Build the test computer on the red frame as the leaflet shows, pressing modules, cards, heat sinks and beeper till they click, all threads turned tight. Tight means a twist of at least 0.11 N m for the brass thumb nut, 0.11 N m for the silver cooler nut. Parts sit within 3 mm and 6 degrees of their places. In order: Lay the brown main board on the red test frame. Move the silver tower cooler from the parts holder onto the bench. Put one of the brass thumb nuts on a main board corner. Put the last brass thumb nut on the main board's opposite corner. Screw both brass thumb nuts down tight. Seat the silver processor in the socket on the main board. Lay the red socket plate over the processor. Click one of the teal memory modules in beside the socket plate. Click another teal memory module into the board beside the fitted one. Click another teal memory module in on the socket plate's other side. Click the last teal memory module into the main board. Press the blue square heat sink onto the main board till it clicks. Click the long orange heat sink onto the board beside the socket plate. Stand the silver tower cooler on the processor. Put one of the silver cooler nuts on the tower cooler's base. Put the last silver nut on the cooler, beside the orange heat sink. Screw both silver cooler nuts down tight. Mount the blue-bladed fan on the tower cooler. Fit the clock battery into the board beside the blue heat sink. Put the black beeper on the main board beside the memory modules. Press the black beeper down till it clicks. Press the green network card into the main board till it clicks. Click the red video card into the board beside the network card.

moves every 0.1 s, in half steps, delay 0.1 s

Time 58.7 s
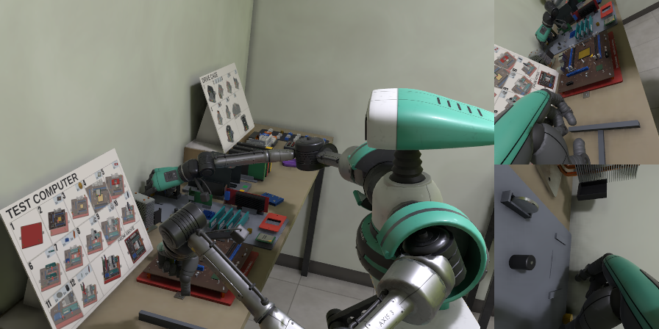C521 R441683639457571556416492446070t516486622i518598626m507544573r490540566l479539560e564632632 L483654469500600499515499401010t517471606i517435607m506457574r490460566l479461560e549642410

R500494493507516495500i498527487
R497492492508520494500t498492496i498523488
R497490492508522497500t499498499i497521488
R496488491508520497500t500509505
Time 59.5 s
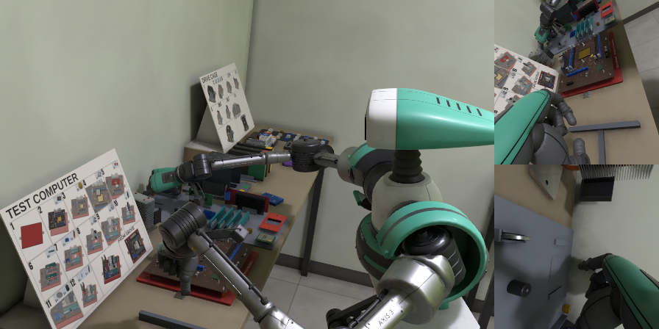C521 R445681637479566572405504468077t515485622i521611622m507544574r490540566l479539560e559633628 L483654469500600499515499401010t517471606i517435607m506457574r490460566l479461560e549642410

R499488503506520498500i491511493e481492486
R500488507506520498500i490509494
R501488512506520498500i490506495
R502492513506520498500i490504496
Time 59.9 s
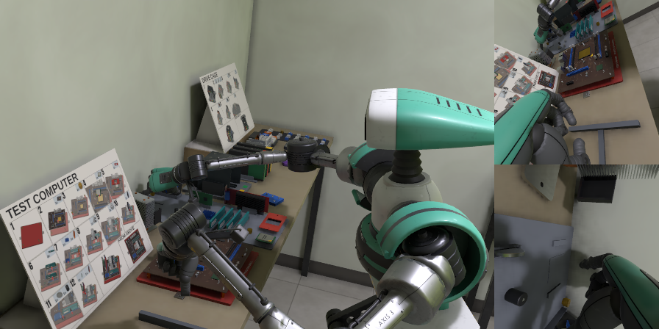C521 R446679636489564576403509479076t515488623i519614621m506544574r490540566l479539560e555632626 L483654469500600499515499401010t517471606i517435607m506457574r490460566l479461560e549642410

R502494513506520498500i489502497
R502494511506518498500i492502498
R504494509506516498500i495501499
R506494508505514497500i498501499
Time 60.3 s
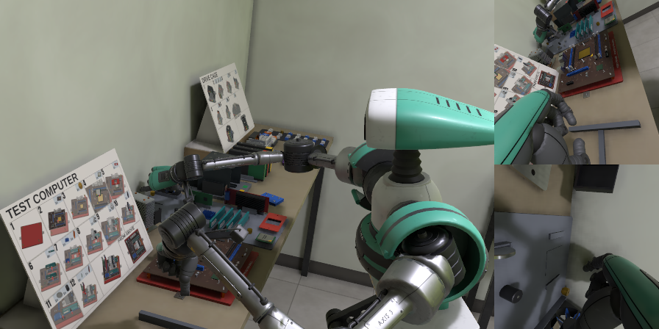C521 R448677638501560580401511492075t515488623i510612620m506544574r490540566l479539560e552632624 L483654469500600499515499401010t517471606i517435607m506457574r490460566l479461560e548642410

R506496508505514497500i499499500
R505496507505512497500i501497501
R505496504505510497500i504495503
R505496504503508498500i505495503
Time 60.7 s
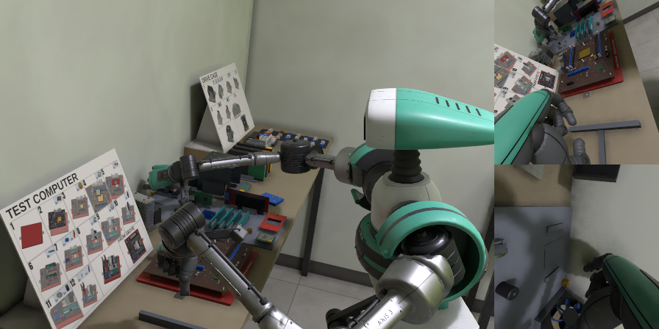C521 R449677640508557581401514500075t515488623i510610621m506544574r490540566l479539560e550632621 L483654469500600499515499401010t517471606i517435607m506457574r490460566l479461560e548642410

R505496504503508498500
R503496505502506499500
R502498503502506499500
R502498503502504499500
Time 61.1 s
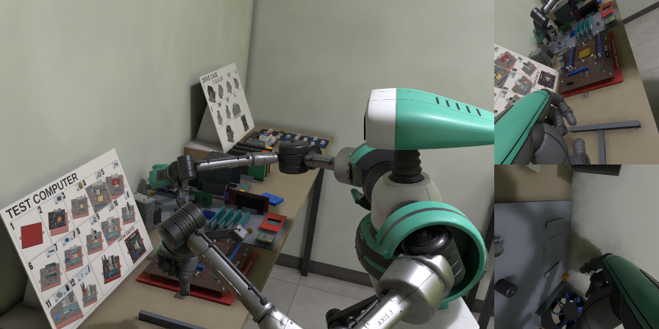C521 R450676641513556582401515506073t515488623i515606623m507544574r490540566l479539560e549632620 L483654469500600499515499401010t517471606i517435607m506457574r490460566l479461560e548642410

R503498501502502499500
R503498501502502499500
hold
hold
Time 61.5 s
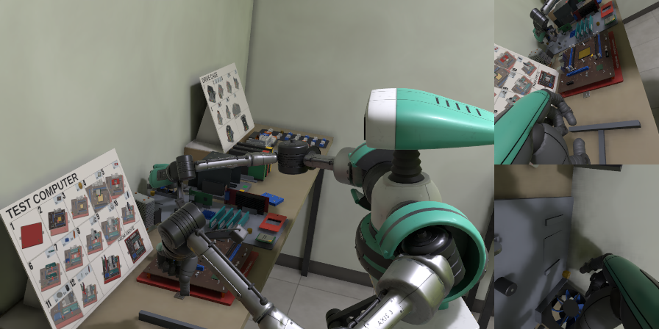C521 R451676641516555582402516508073t515488623i515606623m506544574r490540566l479539560e548632619 L483654469500600499515499401010t517471606i517435607m506457574r490460566l479461560e549642410

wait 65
R500500507497502502500
R503504515492504503500
R504506524489506505500
R505508528486506507500
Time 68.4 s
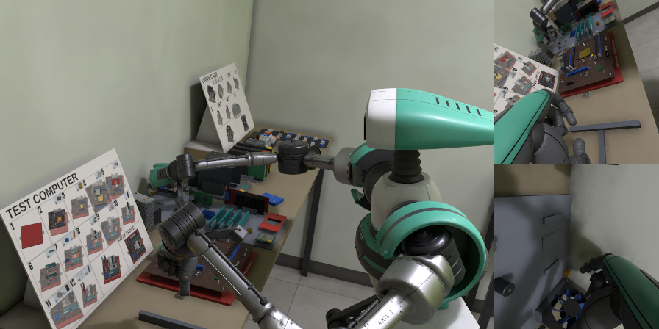C521 R451677643516558580402515510073t515488623i515606623m506544574r490540566l479539560e549632620 L483654469500600499515499401010t517471606i517435607m506457574r490460566l479461560e548642410

R504510531483506507500
R505510533483508507500
R505510528486508507500
R504508524487506506500
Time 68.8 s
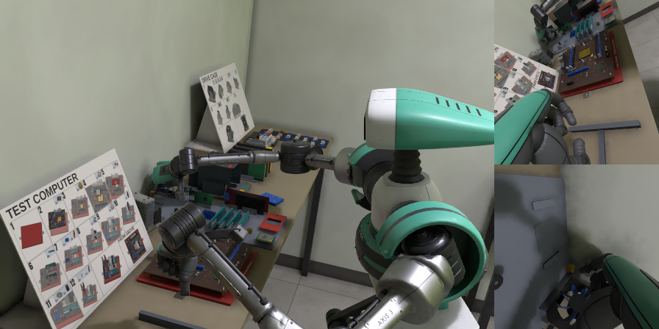C521 R452680650517569570402510514073t515488623i515606623m506544574r490540566l479539560e551633622 L483654469500600499515499401010t517471606i517435607m506457574r490460566l479461560e549642410

R504504519491504504500
R502502513492502503500
R502502506
R502500503
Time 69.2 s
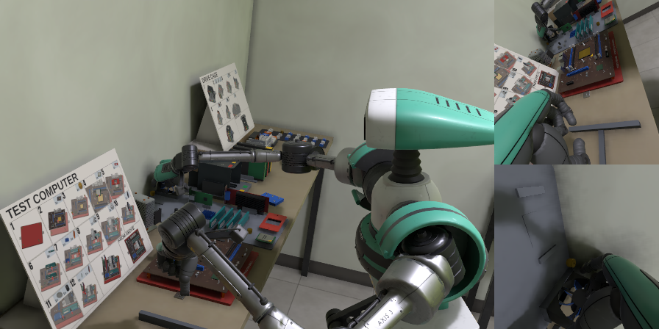C521 R453681653517573566402509516073t515488623i515606623m506544574r490540566l479539560e552633623 L483654469500600499515499401010t517471606i517435607m506457574r490460566l479461560e549642410

hold
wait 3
R500500500
R500504500
R500510500
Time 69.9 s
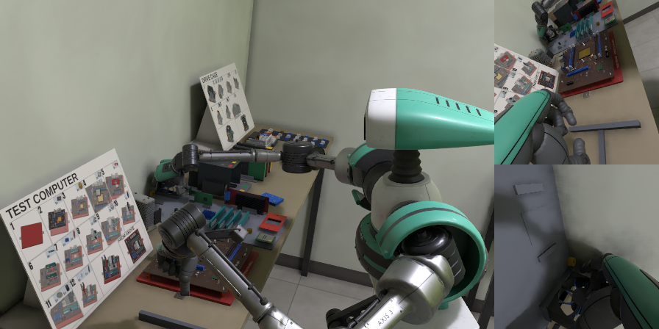C521 R453681653517573566402509515073t515488623i515606623m506544574r490540566l479539560e552633623 L483654469500600499515499401010t517471606i517435607m506457574r490460566l479461560e548642410

R500512500
R500510500
R499506498
R498504497
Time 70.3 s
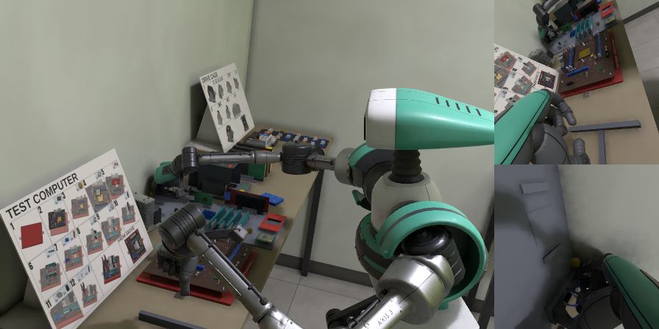C521 R452683653517573566402509515073t515488623i515606623m507544574r490540566l479539560e552634623 L483654469500600499515499401010t517471606i517435607m506457574r490460566l479461560e548642410

R498502494
R497500492
R498498489
R499498491
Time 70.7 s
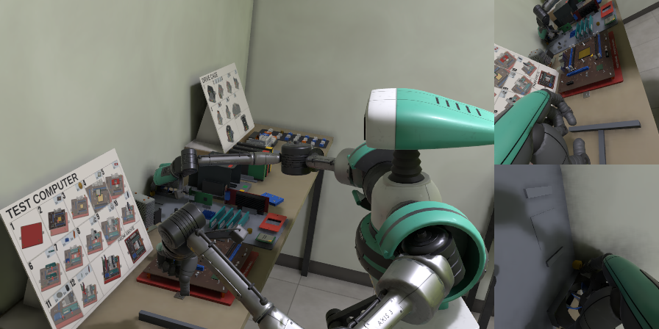C521 R452684651517573566402509516073t515488623i515606623m506544574r490540566l479539560e551634622 L483654469500600499515499401010t517471606i517435607m506457574r490460566l479461560e548642410

R498498494
hold
hold
hold
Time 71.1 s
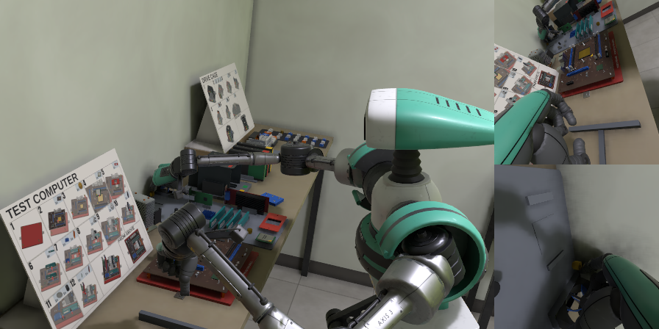C521 R452684651517573566402509515073t515488623i515606623m506544574r490540566l479539560e551634622 L483654469500600499515499401010t517471606i517435607m506457574r490460566l479461560e548642410

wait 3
R499500496
R497500492
R496498491
R499498491
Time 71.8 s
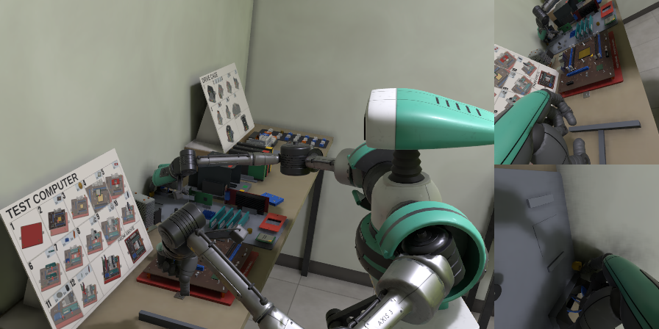C521 R451684649517573566402509515073t515488623i515606623m507544574r490540566l479539560e550634621 L483654469500600499515499401010t517471606i517435607m506457574r490460566l479461560e548642410

R502500492
R504500492
R504500492
R503500491
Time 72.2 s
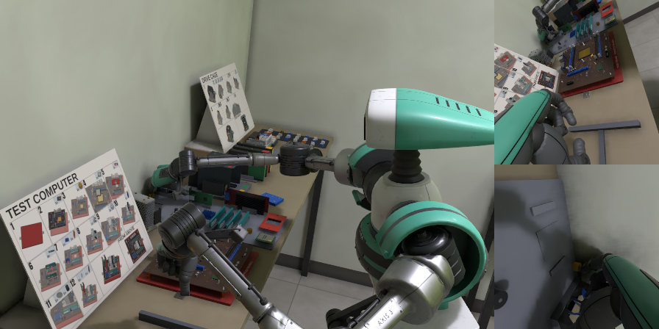C521 R451684648517573566402509515073t515488623i515606623m507544574r490540566l479539560e551634621 L483654469500600499515499401010t517471606i517435607m506457574r490460566l479461560e548642410

R503500491
R503500491e502492503
R503500491
R502498492i501499501
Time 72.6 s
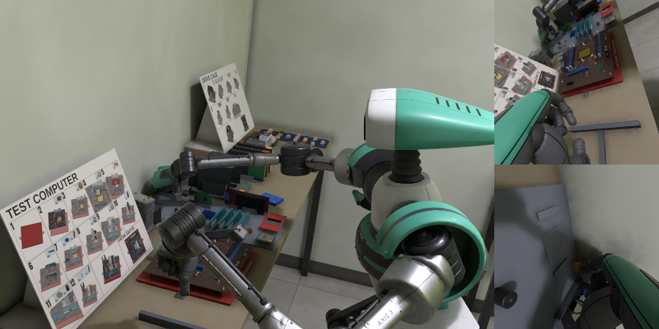C521 R452684646517573566402509515073t515488623i515606623m506544574r490540566l479539560e551633622 L483654469500600499515499401010t517471606i517435607m506457574r490460566l479461560e548642410

hold
hold
hold
hold
hold
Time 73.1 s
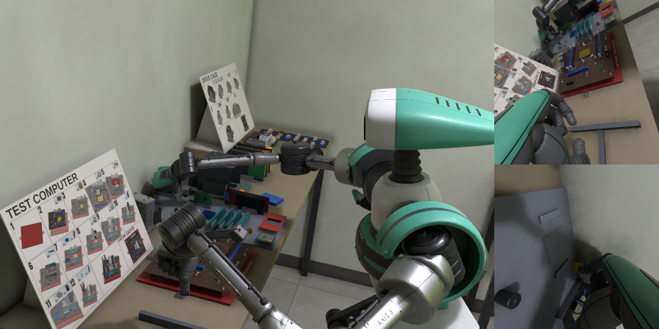C521 R452684645517573566402509516072t515488623i515606624m507544574r490540566l479539560e551633622 L483654469500600499515499401010t517471606i517435607m506457574r490460566l479461560e548642410

hold
R500502500
hold
Ri501499500
hold
R502500499500500500500
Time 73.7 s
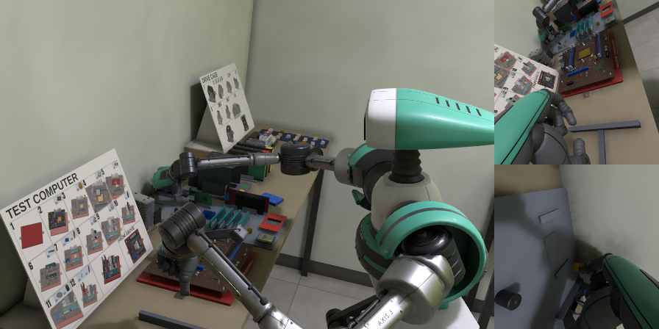C521 R452684645517573566402509516072t515488623i515605623m506544574r490540566l479539560e551634622 L483654469500600499515499401010t517471606i517435607m506457574r490460566l479461560e548642410

R502494499
R500488500i502500500
R502482499i501500500
R503476498i500501500
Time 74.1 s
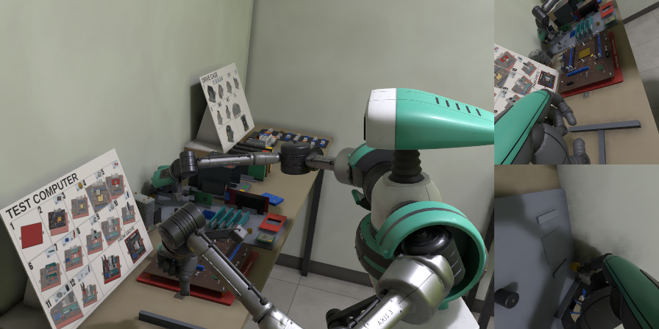C521 R452682645517573566402509516072t515488623i516605624m506544574r490540566l479539560e551633622 L483654469500600499515499401010t517471606i517435607m506457574r490460566l479461560e548642410

R507470495i499501500
R505470494
R505480497
hold
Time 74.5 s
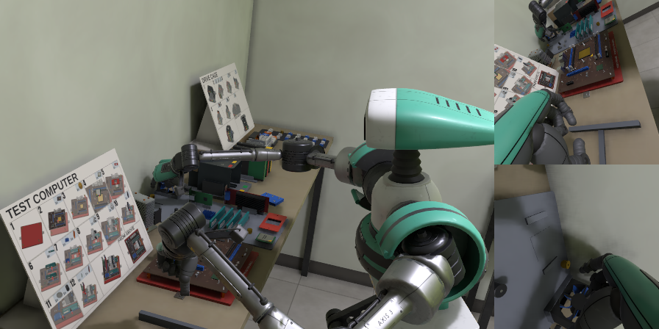C521 R453676644517573566402509515073t515488623i515606624m506544574r490540566l479539560e552631623 L483654469500600499515499401010t517471606i517435607m506457574r490460566l479461560e548642410

hold
hold
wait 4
R499482496500498500500t500502501i500492502
R497470492499494503500t500508502i500486502
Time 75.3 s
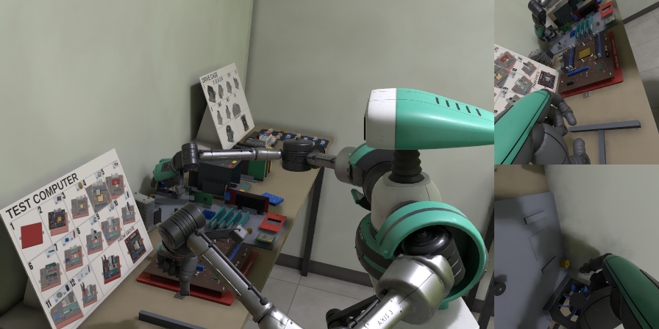C521 R453674643516573566401509514069t515488623i515601625m506544574r490540566l479539560e552631624 L483654469501600499515499401010t517471606i517435607m506457574r490460566l479461560e548642410

R495474486499488503500t500512501i500483501
R494486480499480503500t500513501i500488500
R493496478499478503500i499489500
R493502478499478503500i499487500
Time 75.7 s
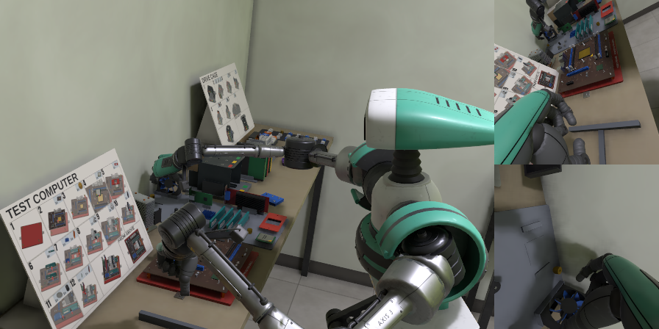C521 R451672639505574568400506500045t515503626i515583625m506544574r490540566l479539560e555630626 L483654469500600499515499401010t517471606i517435607m506457574r490460566l479461560e548642410

R491502480498478504500t500503498i500488500
R492502481497476502500t500508499i501488500
R493502486497476502500t500510500i500489500
R492502488498478504500t500512500i500495500
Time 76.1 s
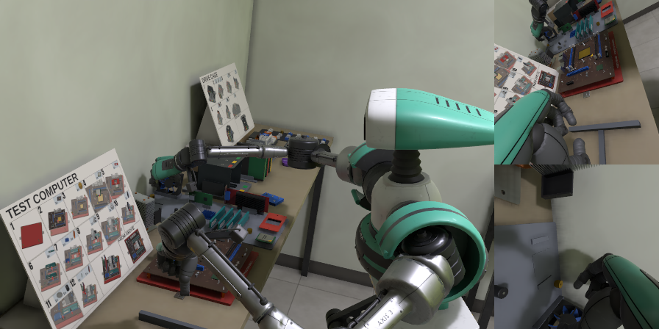C521 R449672636493575566401505485032t515510624i515570626m507544574r490540566l479539560e558631628 L483654469500600499515499401010t517471606i517435607m506457574r490460566l479461560e548642410

R490502492498478504500t500511500i500496500
R491502497498478504500t500511500
R493502500497478502500t500511500
R492502503497478502500t500503500i500495499m500500499l500500499
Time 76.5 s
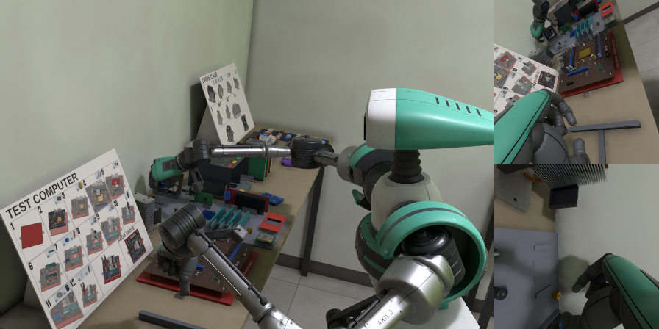C521 R446673634480576562406502467015t515525625i515566626m507544574r490540566l479539560e560631630 L483654469500600499515499401010t517471606i517435607m506457574r490460566l479461560e548642410

R491502508497478502500t500501500i499500500m499500500l500500499
R491502511498476501500t500501500i500499500
R490502514497476502500t500503500i500502500l500500501
R490502517497478502500l500500501
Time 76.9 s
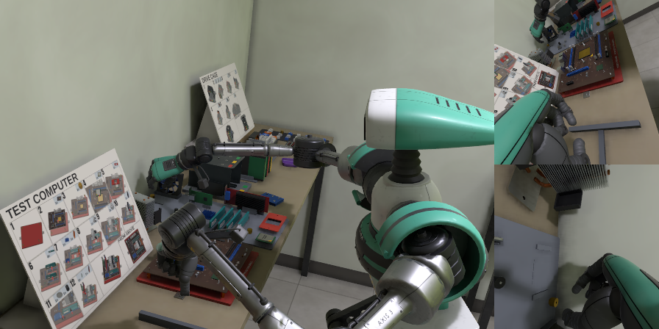C521 R444674636470576557412500453013t515526625i515565625m506544574r490540566l478539559e562631631 L483654469500600499515499401010t517471606i517435607m506457574r490460566l479461560e548642410

R490502521498478504500
R491500523498478504500
R491502526497478502500
R490506524497478502500
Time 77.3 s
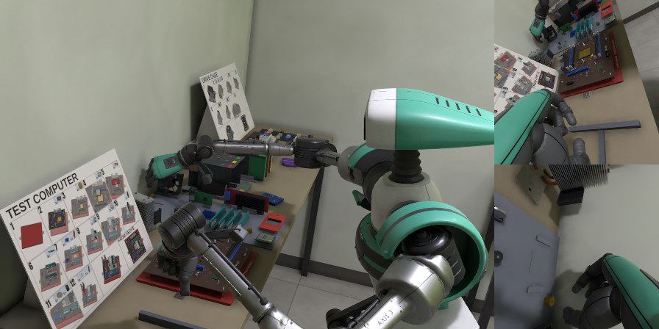C521 R441674641459577550421498439012t515527625i515565625m506544574r490540566l478539560e562631631 L483654469500600499515499401010t517471606i517435607m506457574r490460566l479461560e548642410

R491518518498482501500e492502491
R495524511498488501500e490506492
R497516507
hold
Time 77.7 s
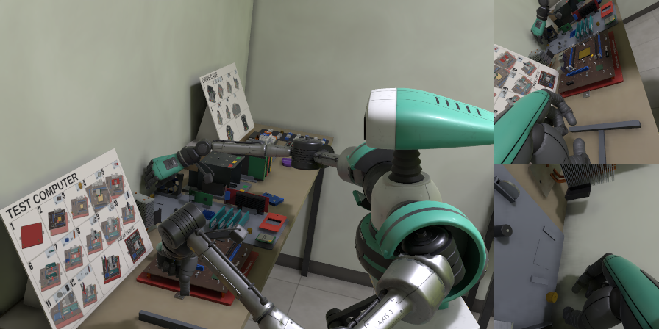C521 R439678644454577545427496432012t515528625i515565625m506544574r490540566l478539560e560633630 L483654469500600499515499401010t517471606i517435607m506457574r490460566l479461560e549642410

hold
R502498499
R502500499
R502514499502500499500
R503526498
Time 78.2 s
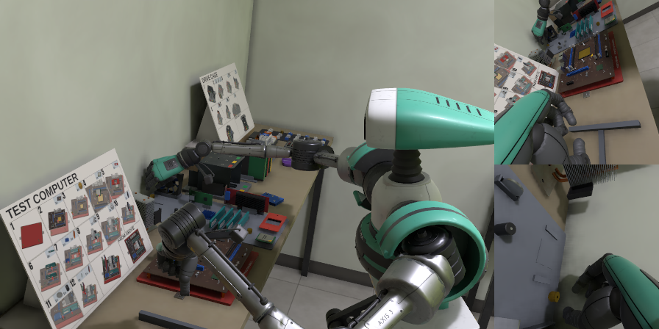C521 R440680644455577545427497432012t515528625i515565625m506544574r490540566l478539560e560633629 L483654469500600499515499401010t517471606i517435607m506457574r490460566l479461560e549642410

R502528499
R500524500
R500518500
R502512499
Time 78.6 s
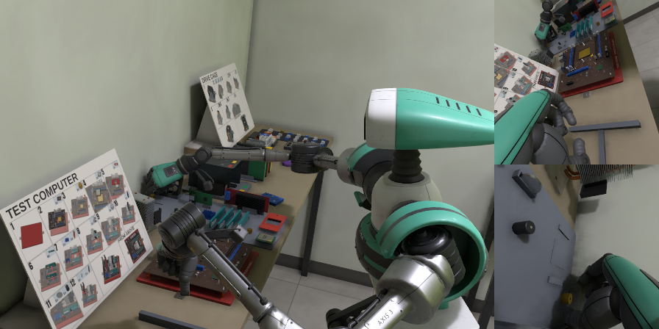C521 R440685643455577545427497432012t515528625i515565625m506544574r490540566l478539560e560635629 L483654469500600499515499401010t517471606i517435607m506457574r490460566l479461560e549642410

hold
R500500500
hold
R500500500
Rt500503500i500498500
Rt500505500i500496500
